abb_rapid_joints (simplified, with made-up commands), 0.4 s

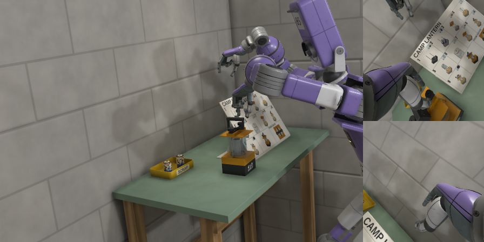R joints 113 79 -35 119 -115 98 -136, 465 -394 381, 32 -11 -94, 89 -30 34, 28, tips 16 17 124, 15 77 126, 6 44 74, -10 40 66. L joints 140 10 -88 108 78 -69 47, 425 -144 233, 13 9 -99, -58 81 0, 21, tips 15 -21 124, 15 -72 125, 6 -43 74, -10 -40 66. Torso joints 388. Base. Camera 588 1597 643, 5 -97 -23, -99 -3 -11
T_ROB_R: MoveAbsJ [113.4,78.7,-35.1,118.5,-114.7,98.2,-135.8], v10, fine, tool0;
T_ROB_R: g_MoveTo 28.2;
T_ROB_R: Set_thumb [15.5,17.1,124.4];
T_ROB_R: Set_index [15.3,76.8,125.8];
T_ROB_R: Set_middle [6.4,43.7,74.3];
T_ROB_R: Set_ring [-9.8,40.0,66.0];
T_ROB_L: MoveAbsJ [140.3,10.3,-87.8,108.4,78.0,-69.1,47.3], v10, fine, tool0;
T_ROB_L: g_MoveTo 21.2;
T_ROB_L: Set_thumb [15.2,-21.4,124.3];
T_ROB_L: Set_index [15.2,-71.9,125.4];
T_ROB_L: Set_middle [6.0,-43.4,73.8];
T_ROB_L: Set_ring [-9.8,-40.1,65.7];
Set_torso [387.8];
Set_base [0.0,0.0,0.0];

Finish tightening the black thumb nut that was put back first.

T_ROB_R: g_MoveTo 28.0;
T_ROB_R: Set_thumb [15.6,16.9,124.4];
T_ROB_R: Set_index [15.3,76.9,125.8];
T_ROB_R: Set_middle [6.5,43.7,74.4];
T_ROB_R: Set_ring [-9.8,40.1,65.5];
T_ROB_L: MoveAbsJ [143.3,10.6,-87.6,106.7,78.5,-76.7,60.7], v100, fine, tool0;
T_ROB_L: g_MoveTo 20.9;
T_ROB_L: Set_thumb [15.4,-21.4,124.3];
T_ROB_L: Set_index [15.0,-71.2,124.9];
T_ROB_L: Set_middle [5.9,-43.3,73.8];
T_ROB_L: Set_ring [-9.7,-40.2,66.4];
